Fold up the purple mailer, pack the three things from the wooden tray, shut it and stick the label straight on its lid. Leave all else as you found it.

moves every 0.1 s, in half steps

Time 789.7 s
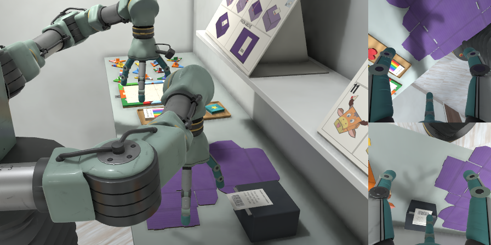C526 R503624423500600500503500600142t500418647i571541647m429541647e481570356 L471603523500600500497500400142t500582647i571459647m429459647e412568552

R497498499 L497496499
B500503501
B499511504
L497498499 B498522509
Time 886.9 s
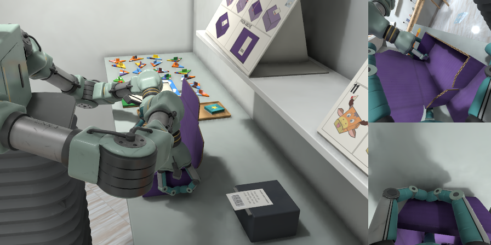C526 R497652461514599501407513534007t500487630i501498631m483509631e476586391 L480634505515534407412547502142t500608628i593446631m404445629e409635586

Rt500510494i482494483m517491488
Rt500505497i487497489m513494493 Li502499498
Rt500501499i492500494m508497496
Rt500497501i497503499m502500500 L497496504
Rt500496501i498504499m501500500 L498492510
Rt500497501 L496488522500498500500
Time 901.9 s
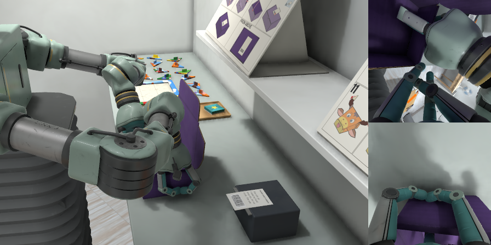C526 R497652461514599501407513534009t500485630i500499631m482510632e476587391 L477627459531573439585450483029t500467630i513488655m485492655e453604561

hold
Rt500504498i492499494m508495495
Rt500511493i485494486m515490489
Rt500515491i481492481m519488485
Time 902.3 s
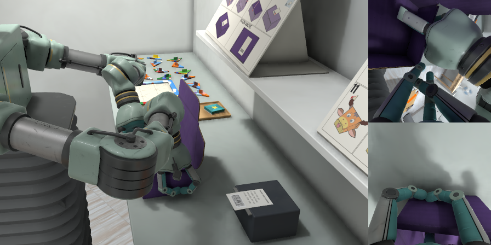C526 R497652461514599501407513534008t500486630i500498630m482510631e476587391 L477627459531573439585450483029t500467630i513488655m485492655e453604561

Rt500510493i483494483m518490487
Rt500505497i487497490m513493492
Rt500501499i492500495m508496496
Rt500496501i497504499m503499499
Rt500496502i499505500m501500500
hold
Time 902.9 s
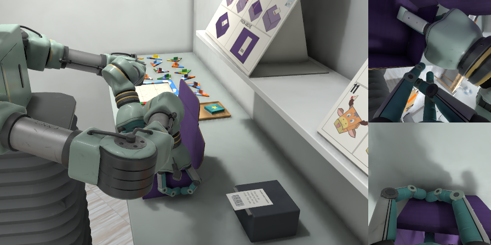C526 R497652461514599501407513534010t500483631i501499631m482511632e476587391 L477627459531573439585450483029t500467630i513488655m485492655e453604561

Rt500502499i495501497m505497497
Rt500509494i487495489m513492491
Rt500514490i481491481m519488485
Rt500512493
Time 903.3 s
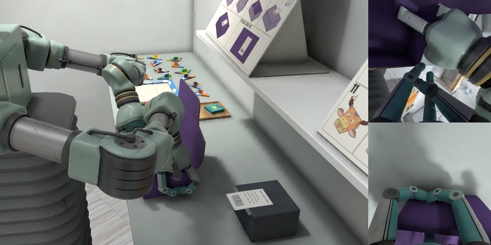C526 R497652461514599501407513534008t500487629i500497630m482509631e476587391 L477627459531573439585450483029t500467630i513488655m485492655e453604561

Rt500507496i486496487m515492490
Rt500503498i490499493m510495494
Rt500498501i495503498m505498498
Rt500496502i499505500m501500500
Rt500496502
Rt500498501
Rt500505497i491498494m509494495
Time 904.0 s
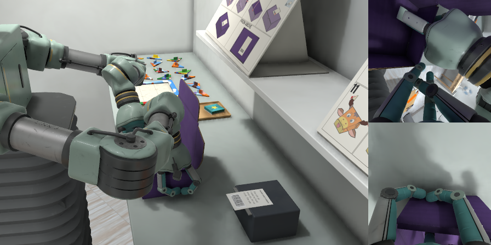C526 R497652461514599501407513534010t500483631i501500631m482511632e476587391 L477627459531573439585450483029t500467630i513488655m485492655e453604561

Rt500512492i484493485m516490488
Rt500514491i481491481m519488485
Rt500509494i483494484m517491487
Rt500505497i488498490m513494492
Rt500500499i493501495m508497496
Rt500496502i498504500m502500500
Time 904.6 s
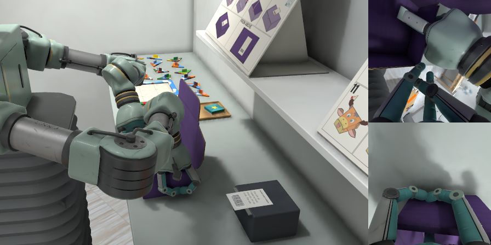C526 R497652461514599502407513534008t500486630i500498630m482510632e476587391 L477627459531573439585450483029t500467630i513488655m485492655e453604561

Rt500496502
Ri498504500
Rt500505497i491499493m509495494
Rt500512492i484494485m516490488
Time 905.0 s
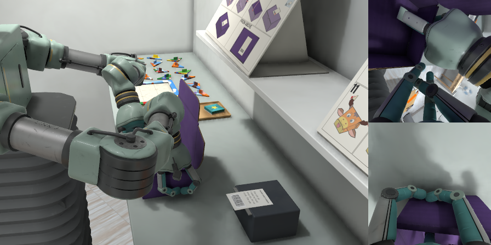C526 R497652461514599501407513534008t500485630i500499630m482510632e476587391 L477627459531573439585450483029t500467630i513488655m485492655e453604561

Rt500514491i481492481m519488485
Rt500509494i483494484m517490487
Rt500505497i488497490m513494492
Rt500500499i493501495m508497496
Rt500496502i498504500m502500500
Rt500496502
Ri498504500
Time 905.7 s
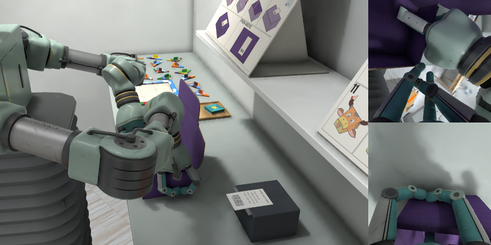C526 R497652461514599501407513534009t500484631i501499631m482511632e476587391 L477627459531573439585450483029t500467630i513488655m485492655e453604561

Rt500501500i496502498m503498498
Rt500508496i489497491m511493493
Rt500514491i482492483m518489486
Rt500513491i481492481m519488485
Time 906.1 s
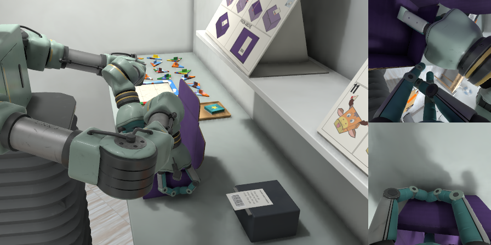C526 R497652461514599501407513534007t500487629i500498630m482510631e476587391 L477627459531573439585450483029t500467630i513488655m485492655e453604561

Rt500507496i486496488m515492490 L499502498500498500500
Rt500502498i491499493m510495494 L500510496500492500500
Rt500498501i496502498m504498498 L500518496
Rt500496501i499504500m501500499 L499524498
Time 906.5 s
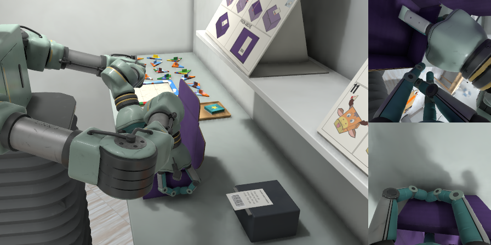C526 R497652461514599501407513534008t500485630i500498631m482510632e476587391 L477629458533573440585450485029t500467630i513488655m485492655e453605561

Rt500496501 L496526502500496500500
Rt500498501m502499499 L496528505
Rt500506497i490498493m510494494 L496530506
Rt500513493i484493485m517490488 L496532506i505495502
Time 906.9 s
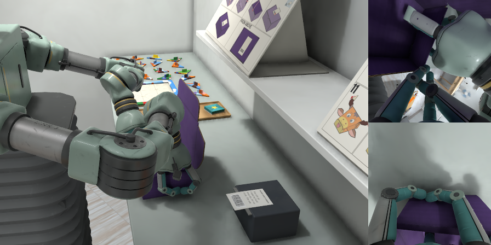C526 R497652461514599501407513534008t500486630i500498631m482510632e476587391 L477633459534573440585449486021t500467630i503496651m485492655e452607561

Rt500514491i481492481m520489485 L496532506i506494503
Rt500509494i484494485m517491488 L496534505
Rt500504497i488497490m512494492 L497530504t500499499i514488506
Rt500500499i493501496m507497497 Li519484508
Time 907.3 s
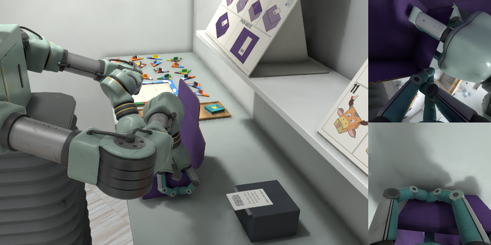C526 R497652461514599501407513534007t500487630i500498630m482510632e476587392 L477635459534572440585449486022t500466630i495502647m485492655e451610562

Rt500495502i498504500m501500500 Li521481509
Li524478510
Lt500499500i525477510
Rt500503498i494500496m506496496 Li529474510
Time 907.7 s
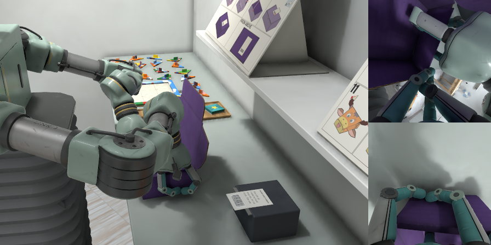C526 R497652461514599501407513534010t500483631i500499631m481511632e476587392 L477635459534572439585448487022t500465629i495502647m485492655e450610562

Rt500510494i487495488m514492490 Li529472510
Rt500515490i481492480m520488484 Lt500501501i533469510
Rt500511493i482493482m519489485 Lt500502502i535468510
Rt500506496i487496488m515492490 Li537466510
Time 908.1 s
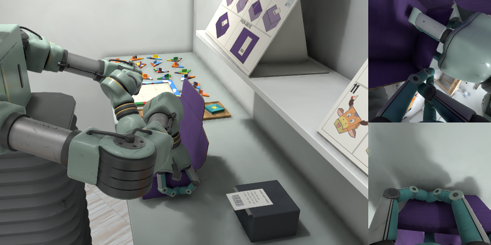C526 R497652461514599501407513534007t500487629i500498630m482510632e476587392 L477635459534572439585448487022t500465629i495501647m485492655e450610562

R500498500t500502499i491499494m510495495 Lt500503503i538465510
Rt500497501i497502498m504498498 Li541463510
R500500500t500496502i499504500m502500499 Lt500503503i543461509
R500504500t500496501m502499499 Lt500504503
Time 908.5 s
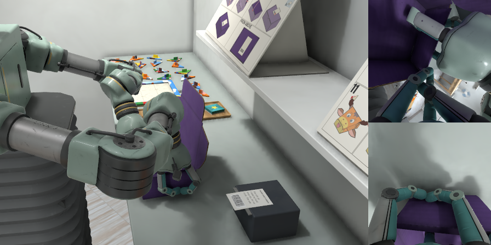C526 R497652461514599502407513534010t500484631i500499631m482511632e476587392 L477635459535571439584448487020t500467630i497499649m485492655e450610562

Rt500498501 Li544461507
R498506501t500502499i495501497m505497497 Lt500502501i545459507
Rt500505498i494499496m506496496 Lt500502502i546459506
Ri494499497m506496497 Li545459506
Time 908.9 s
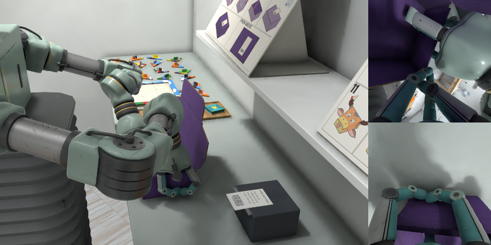C526 R497653461514599502407513534009t500485630i500498630m482510631e476587392 L477634459535571439584448487019t500467631i498498648m485492655e451610562

R498502501t500503499i495500498 Lt500501501i545458506
Rt500499501i498502501m502499500 Lt500499499
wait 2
Li544458505
Rt500503499i495500498m505497498
hold
L492528506
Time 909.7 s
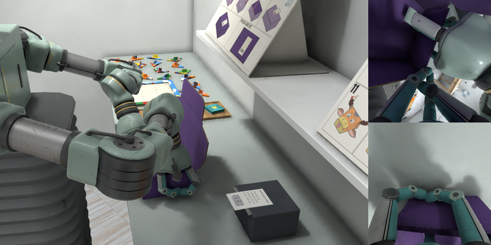C526 R497653461514599502407513534009t500485631i500498631m482510631e476587392 L478634459535571439584447487021t500466630i498497649m484492655e451610562

Rt500500501i498502500m502499500 L492530506
Rt500499500 L493532508
Rt500500499 L491536509
Rt500501499i498501500
Rt500502499i496500499m503498498 Li544458506
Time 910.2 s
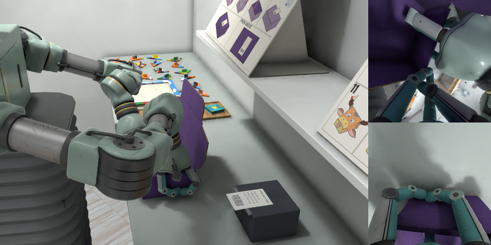C526 R497653461514599502407513534010t500484631i500498631m482510632e476587392 L478635459535571439584447487021t500466630i497498648m484492655e450611562

Rt500503499i495499498m505497498 L492534506t500499500i543458506
Rt500501500i498501500m502499499 L492534506i544457506
hold
Lt500501501
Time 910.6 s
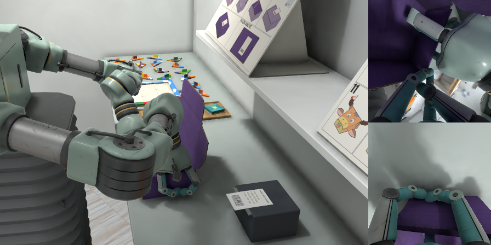C526 R497653461514599502407513534010t500485632i500498631m482510632e476587392 L478635459535571439584448487022t500465628i496499647m484492655e450611562

Lt500502502i546455507
Li545455508
Li546454507
Rt500502500 Lt500503502i545455508
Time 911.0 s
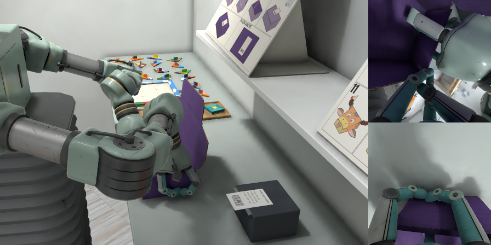C526 R497653461514599502407513534010t500485632i500498631m482510632e476587392 L477635459535571439584447487022t500465629i495499648m484492655e450611562

R498500501 Lt500503503i544455507
R498496501
R498494501
Rt500501499i497500499 Lt500504503i544454507
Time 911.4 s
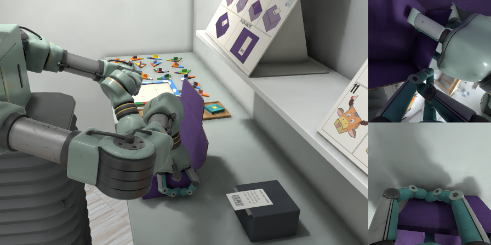C526 R497653461514599502407513534009t500485632i500498632m482511632e476587392 L477635459535571439584448487023t500465629i495499647m484492655e450611562

R498498501 Lt500505504
R498502501 Lt500504504
R498504501 Lt500504504i543454507
R498506501 Lt500505505
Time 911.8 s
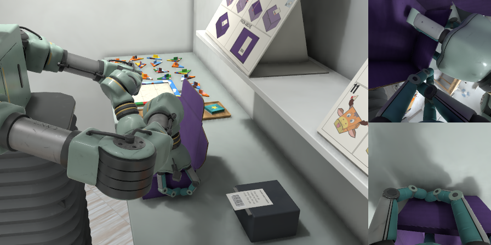C526 R497653461514599502407513534010t500485632i500498631m482510632e476587392 L477635459535571439584448487022t500465629i496499647m484492655e450611562

R500506500t500502499 Lt500505504
R500506500 Li544453506
Ri498501499
Lt500504504i543453507
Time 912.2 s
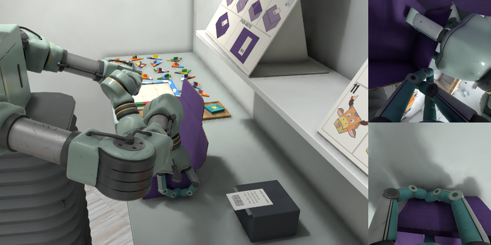C526 R497653461514599502407513534010t500485632i499498631m482510631e476588392 L478635459535571439584448487022t500465628i496499646m484492655e450611562

Lt500505505i544452507
Li543452507
Lt500504504
Li544451506
Rt500501499 Lt500504504i542452506
Li544451506
L492534506i542452506
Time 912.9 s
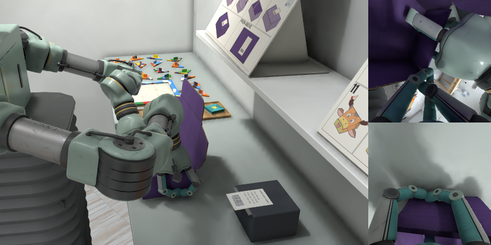C526 R497653461514599502407513534010t500485632i500498631m482511631e476588392 L477635459535571439584447487021t500466629i496499648m484492655e450611562

L492538506t500504504
L492542506i541452505
L493546508
L493546508t500505504i542451506
Li545449507
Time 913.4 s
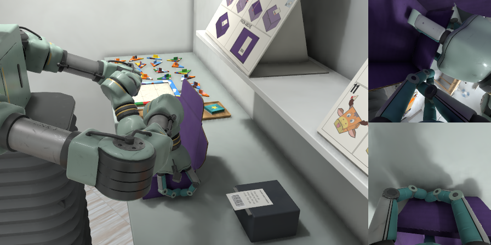C526 R497653461514599502407513534010t500485632i500498631m482511631e476588392 L478636459535571439584447488023t500466629i493500645m484492655e450612563

Li544449508m501500500
Lt500503503i546448508
Li544449508
Li542449507
Li543449507m502500500
